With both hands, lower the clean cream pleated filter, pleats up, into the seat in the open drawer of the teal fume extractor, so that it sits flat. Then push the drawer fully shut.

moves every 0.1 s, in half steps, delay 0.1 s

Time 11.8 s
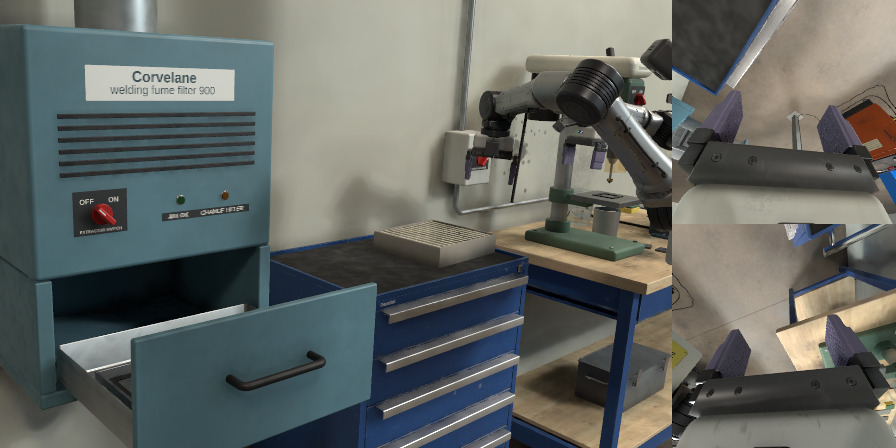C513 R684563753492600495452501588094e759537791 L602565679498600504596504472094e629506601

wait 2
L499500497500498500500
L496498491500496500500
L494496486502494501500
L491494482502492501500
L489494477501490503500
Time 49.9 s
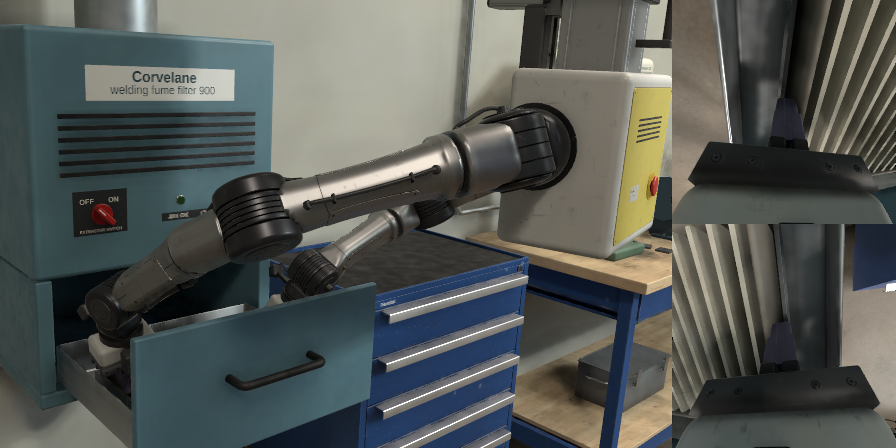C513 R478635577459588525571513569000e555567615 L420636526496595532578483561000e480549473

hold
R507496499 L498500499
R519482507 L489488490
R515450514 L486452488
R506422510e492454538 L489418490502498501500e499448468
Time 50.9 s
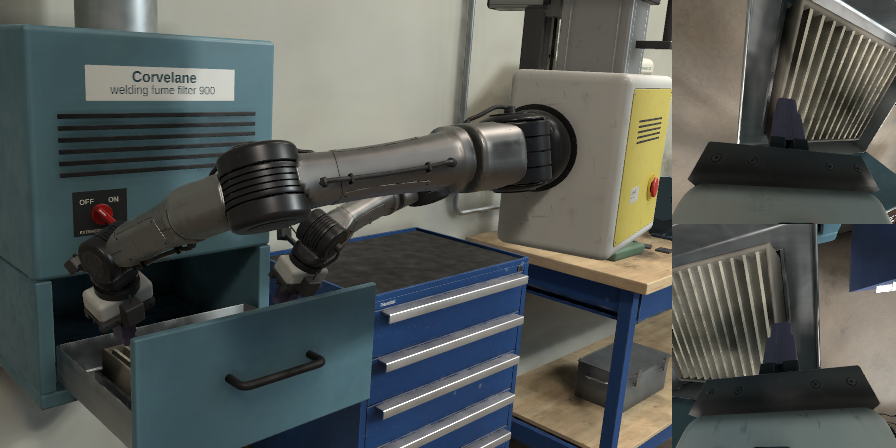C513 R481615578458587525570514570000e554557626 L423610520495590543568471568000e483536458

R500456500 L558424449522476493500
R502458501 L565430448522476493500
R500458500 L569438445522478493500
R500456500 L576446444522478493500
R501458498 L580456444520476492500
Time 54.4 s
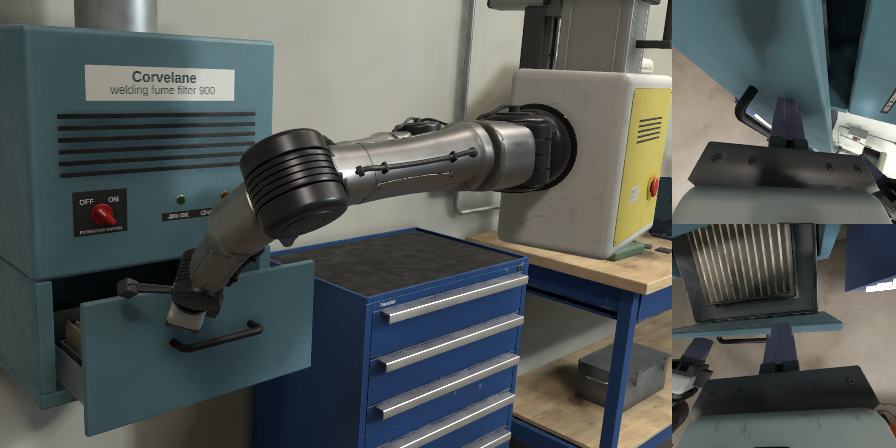C513 R482582575458587525571514569000e550539629 L441605535469558576515424564000e493532441

L438500572
L441500567
L450500558
L457500550
L464500540
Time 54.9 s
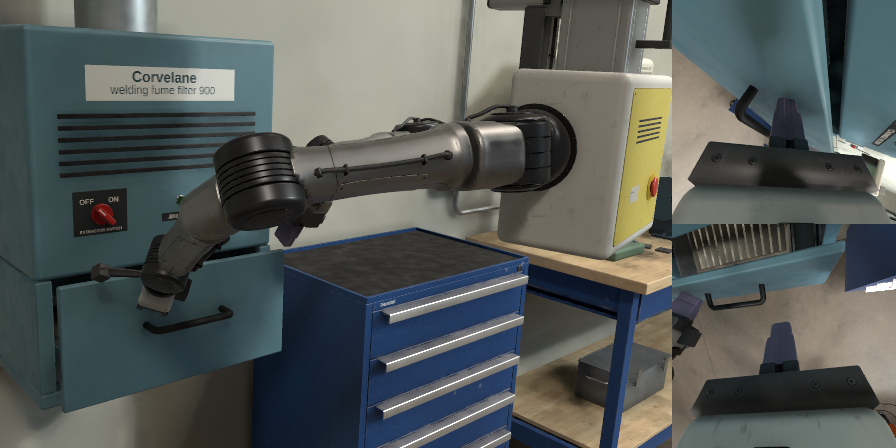C513 R482582575458587525571514569000e550539629 L426605553470558576515424564000e482535461

L469500534
L477500527
L482500522
L484500519
L486500515
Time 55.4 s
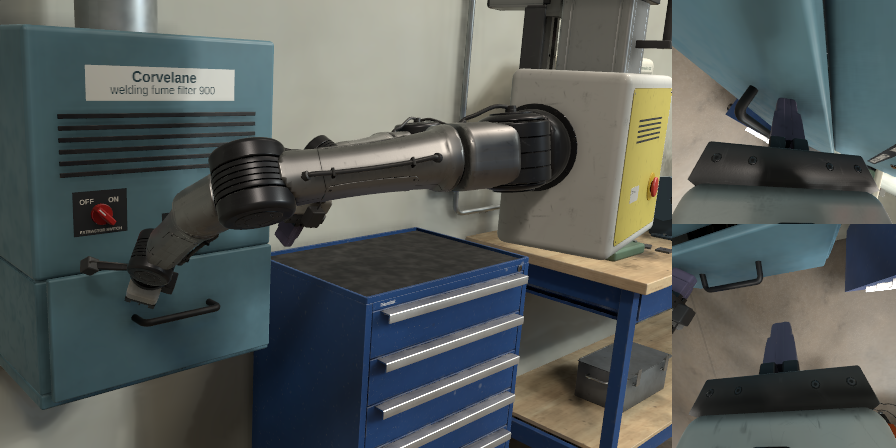C513 R482582575458587525571514569000e550539629 L419605561469558576515424564000e478537471

L489500512
L486500513
L486500513
hold
hold
R496496503500500500540 L505500494500498500540
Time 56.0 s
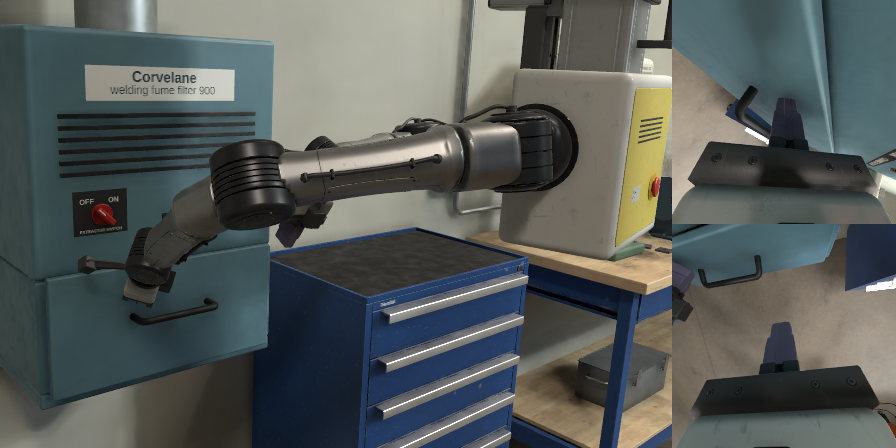C513 R482582574458587525571514569000e550539629 L418605562470558576515424564000e478538473

R495496504500500500540 L524500470500498500540
R499498502500500500540 L549502444500500500540
R504502497500500500540 L560502427500500500540
R501500498500500500540 L554500438500500500540
R497500501500500500540 L541500456500500500540
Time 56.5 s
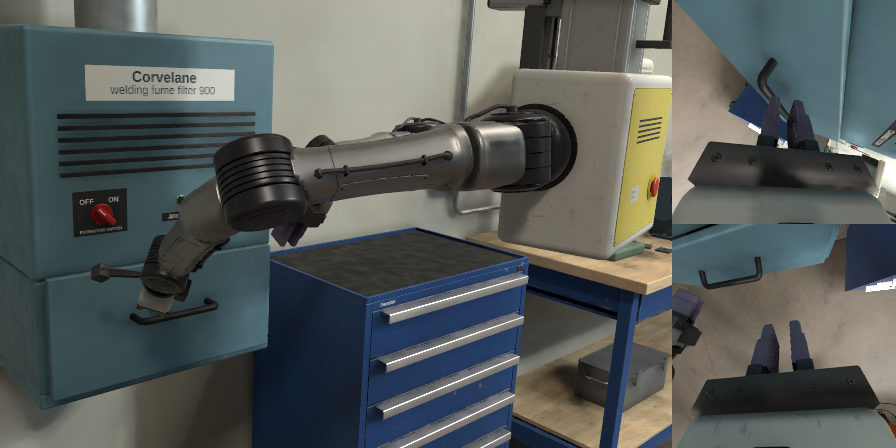C513 R482582575458587525571514569022e550539629 L428605550469558575514424564018e482535461

R499500502500500500540 L523500476500500500540
R502500501500500500540 L508500493500500500540
R500500500500500500540 L500500500500502500540
R500500500500500500540 L500500500501502498540
R500500500500500500532 L501500498499500497535
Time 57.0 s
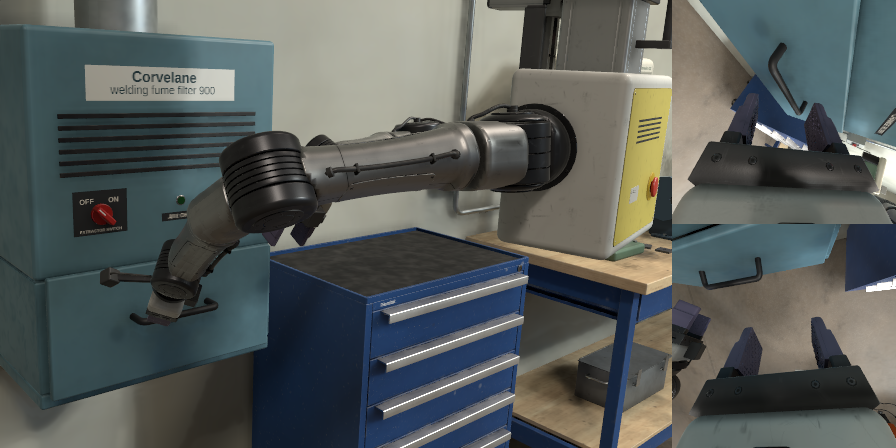C513 R482582575458587524571514569067e550539629 L432605545469558576515424564063e485534454

R500500500
hold
hold
L500500500
hold
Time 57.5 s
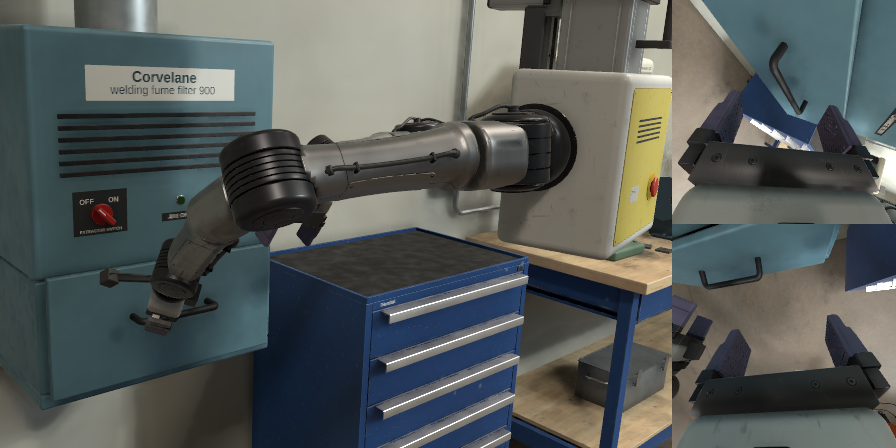C513 R482582575458587524571514569094e550539629 L432605545469558575514424564094e485533454

hold
hold
hold
hold
hold
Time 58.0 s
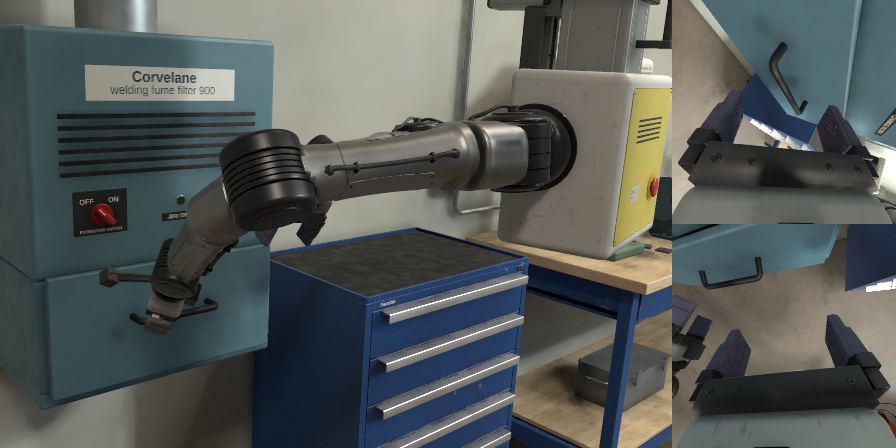C513 R482582575458587524571514569094e550539629 L432605545469558575514424564094e485533454

hold
hold
hold
hold
hold
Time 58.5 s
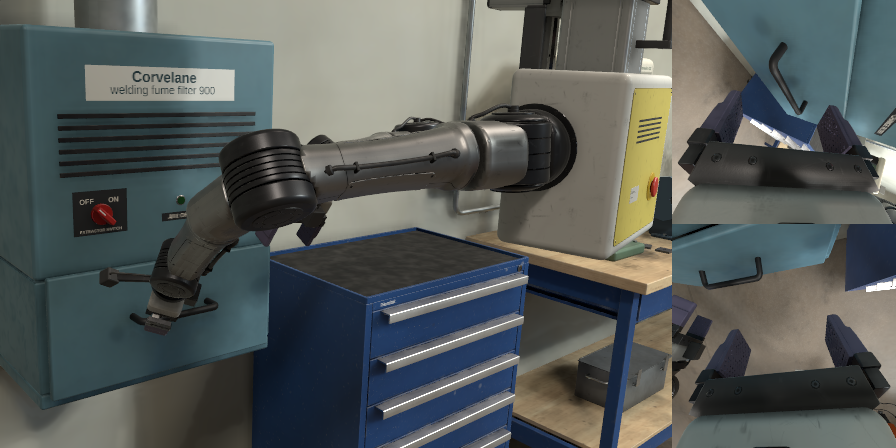C513 R482582575458587524571514569094e550539629 L432605545469558575514424564094e485533454

done
